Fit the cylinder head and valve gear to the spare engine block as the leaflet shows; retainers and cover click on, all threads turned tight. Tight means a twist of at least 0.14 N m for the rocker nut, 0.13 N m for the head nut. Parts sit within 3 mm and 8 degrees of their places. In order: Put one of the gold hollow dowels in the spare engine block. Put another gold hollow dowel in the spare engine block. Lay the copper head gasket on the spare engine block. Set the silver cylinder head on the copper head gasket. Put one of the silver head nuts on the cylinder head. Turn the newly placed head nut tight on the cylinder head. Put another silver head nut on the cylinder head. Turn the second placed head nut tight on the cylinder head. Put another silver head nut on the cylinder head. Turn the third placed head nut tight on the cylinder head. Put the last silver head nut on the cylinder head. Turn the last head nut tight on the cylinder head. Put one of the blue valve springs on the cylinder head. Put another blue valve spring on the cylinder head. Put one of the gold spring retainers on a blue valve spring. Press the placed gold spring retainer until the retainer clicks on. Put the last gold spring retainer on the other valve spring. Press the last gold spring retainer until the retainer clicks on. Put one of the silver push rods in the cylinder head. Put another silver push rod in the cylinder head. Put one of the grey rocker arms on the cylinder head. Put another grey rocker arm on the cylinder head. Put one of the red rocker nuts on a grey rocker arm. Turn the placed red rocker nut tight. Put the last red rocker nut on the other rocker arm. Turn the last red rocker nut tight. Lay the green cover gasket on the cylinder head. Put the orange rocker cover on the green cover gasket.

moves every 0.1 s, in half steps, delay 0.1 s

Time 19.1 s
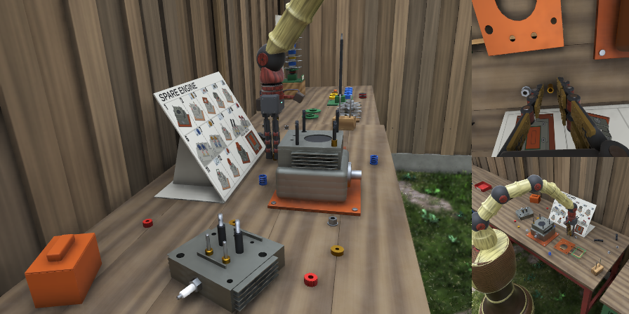C519 R524586511500600500467500406022e583444462

hold
hold
hold
hold
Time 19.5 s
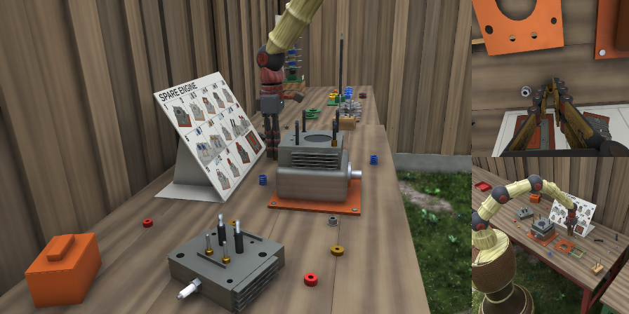C519 R524586511500600500467500406010e583444462

R501496496500500500497
hold
hold
hold
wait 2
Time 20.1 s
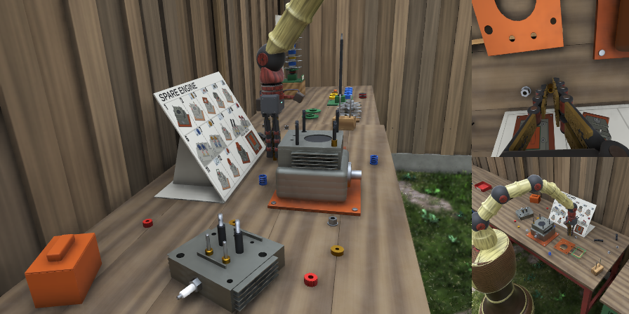C519 R524586511500600500467500406009e583444462

hold
R503484499
R503470497
R504446489
R509430476
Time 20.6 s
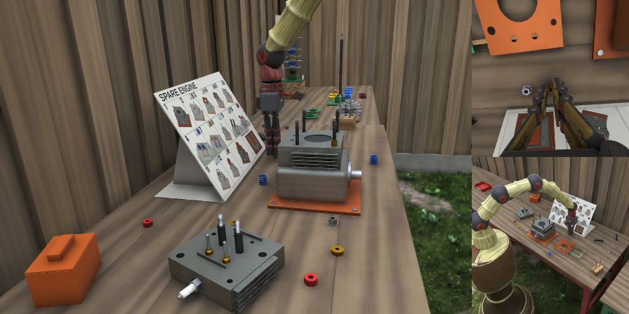C519 R524583511500600500467500406009e583442461

R513412458
R519404441500498500500
R523402432
R525408426
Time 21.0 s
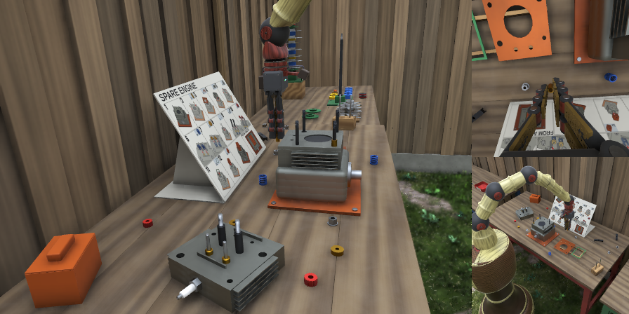C519 R527563501499600500468500405009e590421450

R526412422
R527414420499498497500
R528418417
R528422417
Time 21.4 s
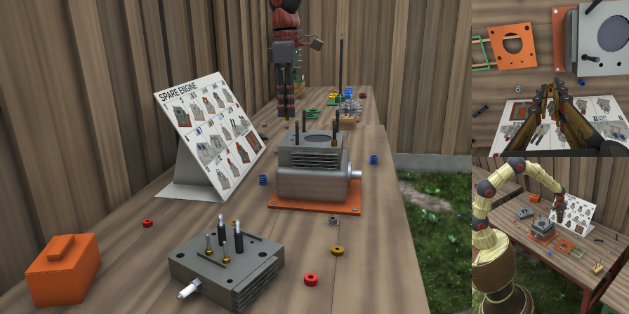C519 R532547487499600501469500405009e597408441

R527434420
R523450430498498499500
R518480451
R510504474
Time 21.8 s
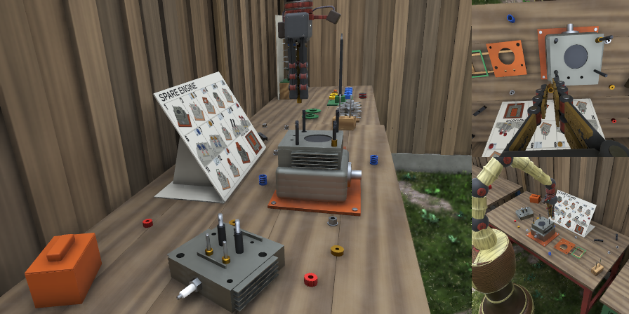C519 R538533469499600501470501405009e608395427

R504516489
R503512499
hold
hold
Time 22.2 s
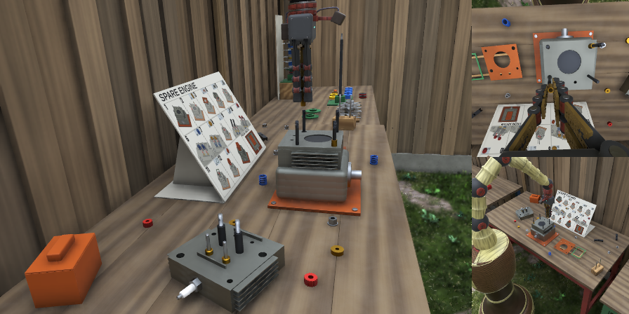C519 R538536467500600500470500405009e607396427

R503496499
hold
hold
hold
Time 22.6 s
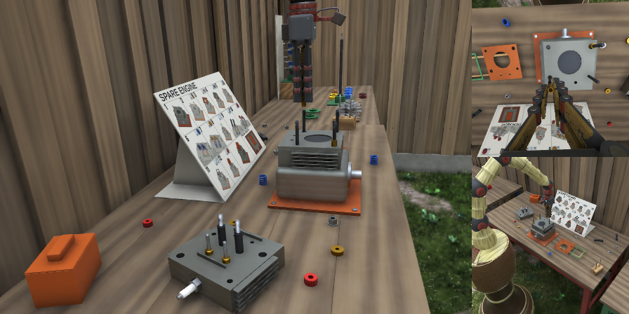C519 R538536467500600500470500405009e606396427

hold
R504498501
hold
hold
